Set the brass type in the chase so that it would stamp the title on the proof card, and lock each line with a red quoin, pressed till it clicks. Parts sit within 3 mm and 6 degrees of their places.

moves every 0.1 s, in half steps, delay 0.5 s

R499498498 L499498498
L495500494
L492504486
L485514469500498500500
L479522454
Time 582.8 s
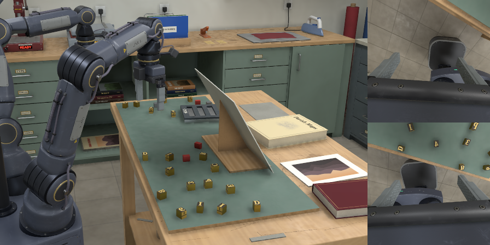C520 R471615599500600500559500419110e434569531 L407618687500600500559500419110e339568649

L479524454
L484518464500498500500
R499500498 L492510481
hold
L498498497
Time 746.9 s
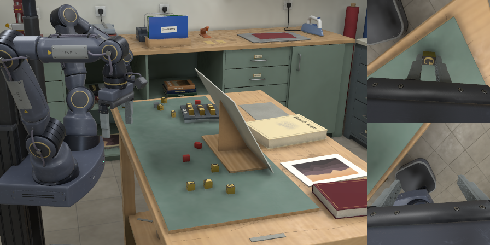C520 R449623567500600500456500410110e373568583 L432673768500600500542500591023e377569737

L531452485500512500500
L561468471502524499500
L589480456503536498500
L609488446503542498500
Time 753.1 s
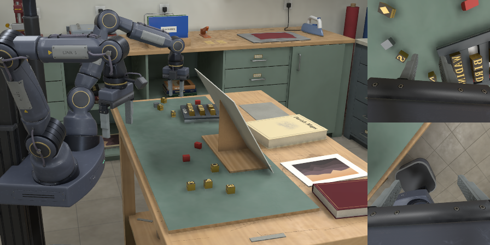C520 R449623567500600501456500410110e373568583 L488660764500600499592500461040e419573742

L491544511
L497550502500502500500
L499540498
L497522500
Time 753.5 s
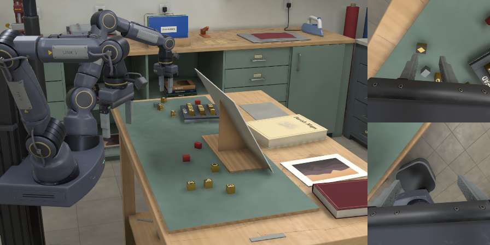C520 R450623567500600500456500410110e373568583 L477662785500600499576500435040e415574746

L497510500
hold
hold
hold
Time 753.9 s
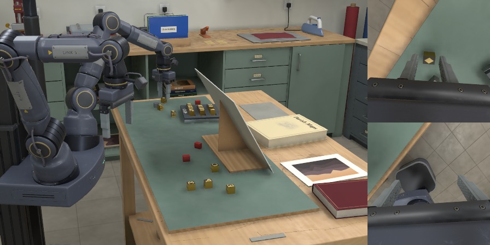C520 R450623567500600500456500410110e373568583 L476671787500600500573500432040e418576749

hold
hold
L499498498
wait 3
L497498500500500500460
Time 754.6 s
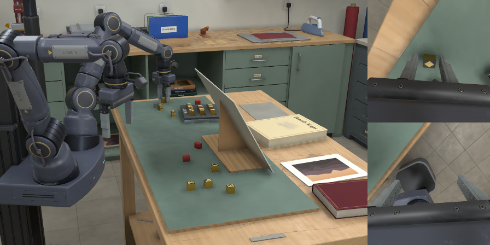C520 R450623567500600500456500410110e373568583 L476673787500600500573500432040e419577749

hold
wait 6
L499492498
L499480498
L497462500
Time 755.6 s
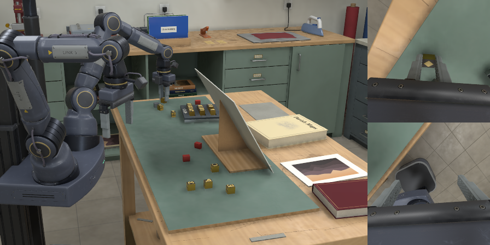C520 R450623567500600500456500410110e373568583 L476673787500600500573500432023e419577749

L497444500
L507440493500494500500
L522450482500486500500
L545466463499474498500
L570478443498458497500
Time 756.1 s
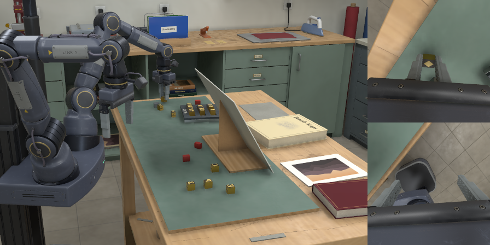C520 R450623567500600500456500410110e373568583 L476671787500600500573500432023e418576749

L589488429496448495500
L600494420498442494500
L599498422498442494500
L599500419499440491500
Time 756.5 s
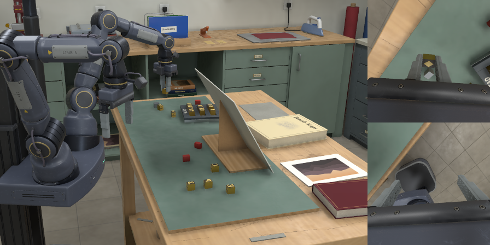C520 R449623567500600500456500410110e373568583 L479660785500600500578500437023e416574747

L591504427499444491500
L572506443500456493500
L551508461499468496500
L525512480499484498500
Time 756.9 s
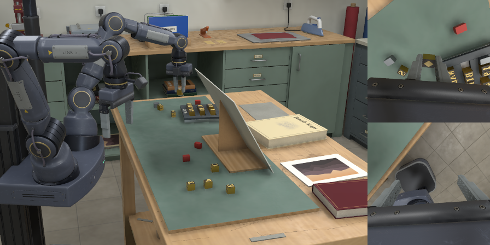C520 R450623567500600500456500410110e373568583 L497658770503600499595497469023e424576744

L507512493500494500500
L499514498
L497508500
L498504501
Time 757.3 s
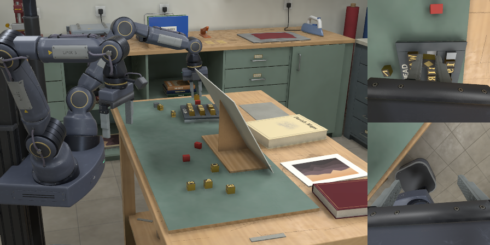C520 R450623567500600500456500410110e373568583 L515660756508600501600492505023e435580739

hold
hold
hold
L497508500
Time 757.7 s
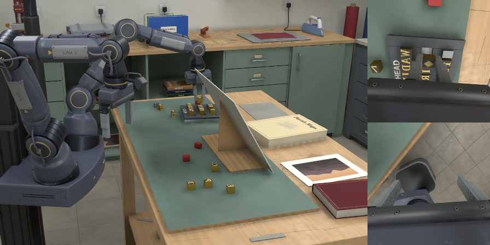C520 R449623567500600500456500410110e373568583 L517663754508600501599492510023e439581737

L496518501500500497500
L497520502
L497516502
L494510499
L493508497
L494506499499500506500
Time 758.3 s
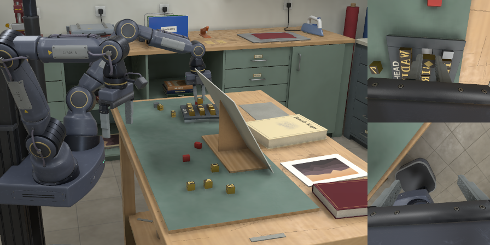C520 R449623567500600500456500410110e373568583 L517663754508600501599492510023e439582737

L497506500498500511500
L498508501498500514500
L499508498499500513500
hold
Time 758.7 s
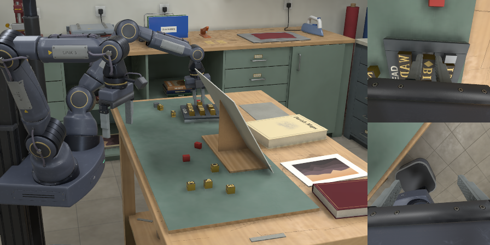C520 R450623567500600500456500410110e373568583 L516667755509600501599491510023e439582738

hold
hold
L497500500500500500510
L497500500500500500508
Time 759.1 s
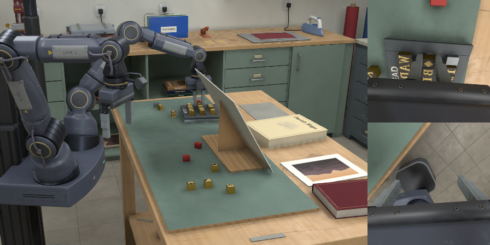C520 R450624567500600500456500410110e373568583 L516669754503600500599497510023e442584737

hold
hold
hold
hold
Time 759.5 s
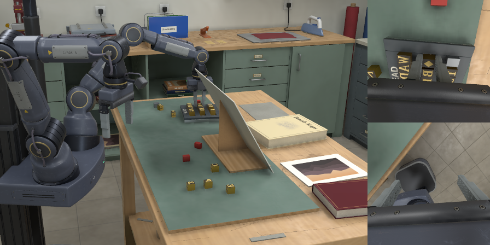C520 R449623567500600500456500410110e373568583 L516670754500600500599500510023e444585737

L500492500
L498480501
L496468501500502500506
L493458500500504500500
L478460504500514500500
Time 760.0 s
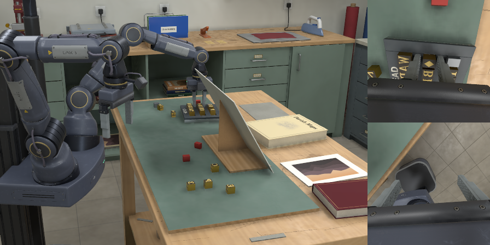C520 R449623567500600500456500410110e373568583 L516670754500600500599500510031e444585737

L450472506500532500500
L418486510500550500500
L393490513500568500500
L377494514500578500500
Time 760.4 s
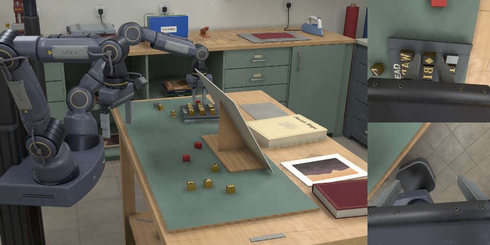C520 R450623567500600500456500410110e373568583 L516666754500600500600500509031e443585737

L373500512498582501500
L379504513498578501500
L398508512500566500500
L421516510501550502500
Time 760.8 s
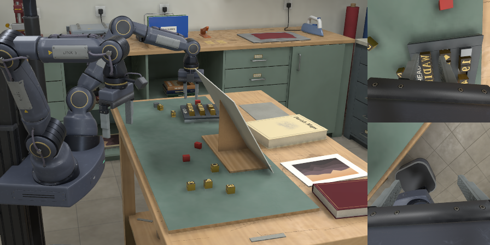C520 R450623567500600500456500410110e373568583 L504661756500600500598500482037e434579739

L456526504501528502500
L481538501500512503500
L493546500498504501500
L497544500
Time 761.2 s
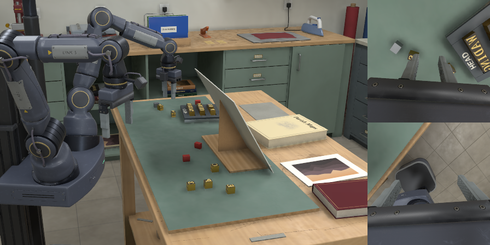C520 R449623567500600501456500410110e373568583 L480661759501600500574499433037e412571741

L500528500
L499516498
L498504501
hold
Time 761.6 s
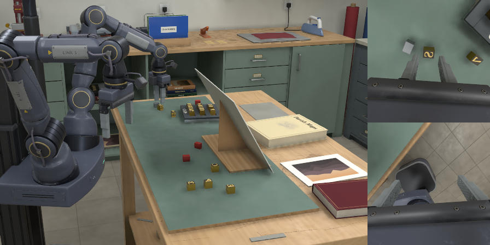C520 R449623567500600500456500410110e373568583 L471668760500600500560500420037e405570741

hold
hold
L499498498502500499463
hold
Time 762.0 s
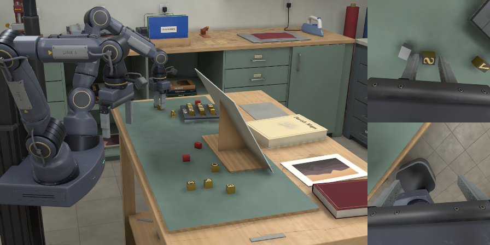C520 R450623567500600500456500410110e373568583 L471673760500600499560500420037e409571742

L497498500500500500500
hold
L498500501
hold
L498492501
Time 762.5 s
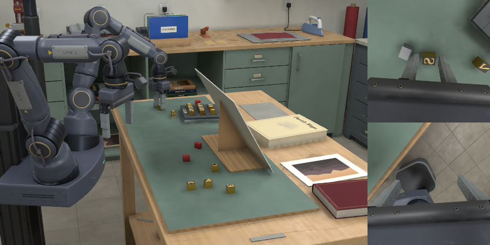C520 R450623567500600500456500410110e373568583 L471673760500600500560500420037e409571742

L498480501
L499460498
L500444497
L510440490500492500500
L528452480499482498500
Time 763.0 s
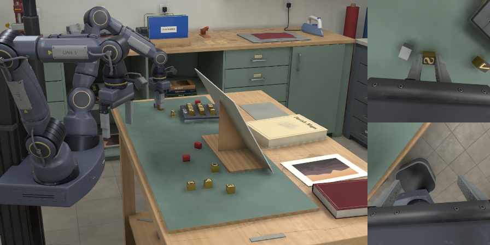C520 R449623567500600500456500410110e373568583 L471673760500600500560500420023e409571742

L556468462499466498500
L583482445498450497500
L605488430496436495500
L609492426495432494500
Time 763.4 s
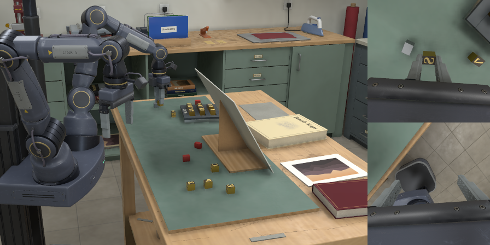C520 R450623567500600500456500410110e373568583 L472666760500600500560500420023e405570741

L609496426497432492500
L612502427498430494500
L605506430500434493500
L587508442500446493500e571530469
